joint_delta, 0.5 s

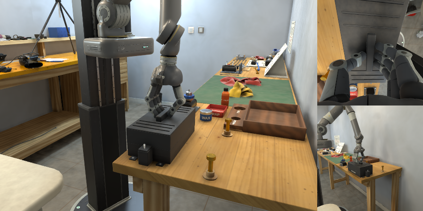R joints -16 38 -23 130 29 23 114, 439 -50 132, -4 -5 -100, -91 -40 6, 22, tips 0 -23 174, 30 23 179, 0 22 179, -30 22 178. Torso joints 982. Base. Camera 1079 -689 440, -69 66 -30, 69 72 0

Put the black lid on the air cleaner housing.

R498499499500500501501524t500483502i500506499m500506499r500508500 B500500500
